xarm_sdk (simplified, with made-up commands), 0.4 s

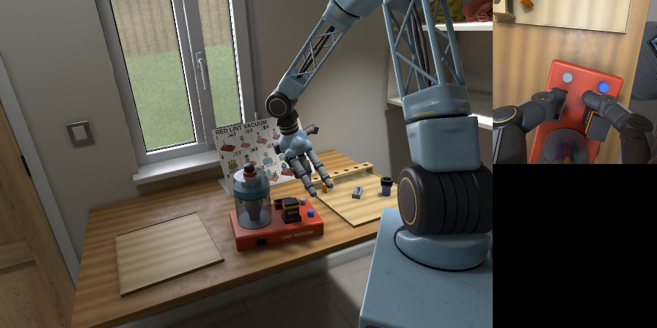R 454 -340 185, -12 -17 -98, -75 66 -3, 21, tips 0 -25 175, 30 122 159, 0 19 176, -30 123 158. Base. Camera 119 649 699, 44 -80 -40, -89 -44 -10
arm.set_servo_cartesian([454.1, -339.8, 184.9, -178.5, -12.1, -131.8])
arm.set_gripper_position(117)
arm.move_thumb(0.0, -25.0, 174.5)
arm.move_index(30.3, 122.4, 158.9)
arm.move_middle(0.0, 19.4, 176.2)
arm.move_ring(-30.3, 123.0, 158.3)
base.move(0.0, 0.0, 0.0)

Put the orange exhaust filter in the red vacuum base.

arm.set_servo_cartesian([443.8, -419.1, 147.0, -176.8, -24.9, -119.7])
arm.set_gripper_position(160)
arm.move_thumb(0.0, -27.4, 176.2)
arm.move_index(30.3, 124.9, 156.4)
arm.move_middle(0.0, 25.0, 177.9)
arm.move_ring(-30.3, 124.9, 156.6)
